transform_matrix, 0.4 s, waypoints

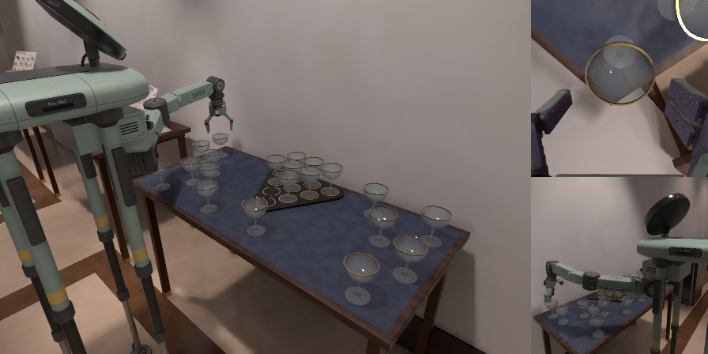R 846 347 146, 11 13 -98, -76 66 0, 106. Base. Camera -243 -1039 714, 64 63 -44, 69 -73 -3
matrix: -0.646 -0.755 0.113 0.846 -0.744 0.656 0.131 0.347 -0.173 0.001 -0.985 0.146; gripper: 0.106
base: 0.000 0.000 0.000

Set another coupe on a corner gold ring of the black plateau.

matrix: -0.645 -0.756 0.113 0.846 -0.745 0.654 0.132 0.346 -0.173 0.001 -0.985 0.095
